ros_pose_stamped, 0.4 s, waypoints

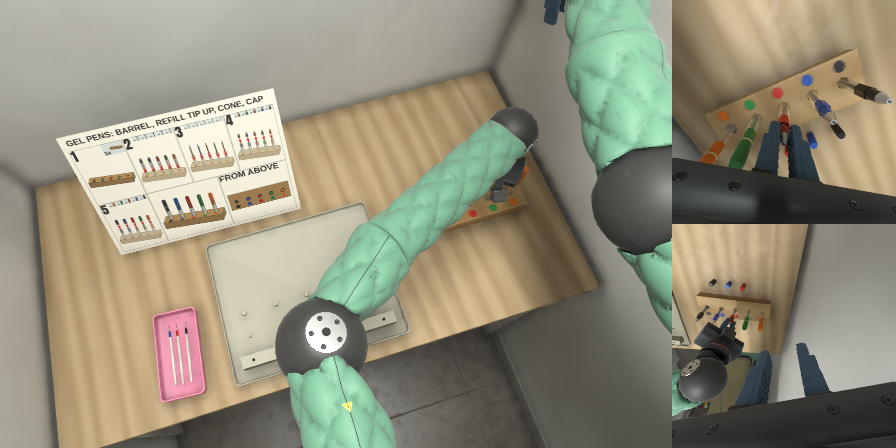R 993 -385 413, -30 -8 -95, 28 -96 -1, 30. L 845 -235 126, 0 0 -100, 67 74 0, 11. Base. Camera 534 220 1068, 34 -14 -93, -38 -92 0
right_pose: {position: {x: 0.9931, y: -0.3852, z: 0.4134}, orientation: {x: 0.978, y: 0.140, z: -0.155, w: 0.020}}
right_gripper: {position: 0.0296}
left_pose: {position: {x: 0.8448, y: -0.2354, z: 0.1256}, orientation: {x: -0.358, y: -0.934, z: -0.001, w: 0.001}}
left_gripper: {position: 0.0108}
base: {forward: 0.0000, left: 0.0000, turn_left: 0.000}

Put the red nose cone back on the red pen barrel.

right_pose: {position: {x: 0.9936, y: -0.3852, z: 0.4130}, orientation: {x: 0.978, y: 0.140, z: -0.155, w: 0.019}}
left_pose: {position: {x: 0.8451, y: -0.2353, z: 0.1232}, orientation: {x: -0.350, y: -0.937, z: -0.001, w: 0.000}}
left_gripper: {position: 0.0259}
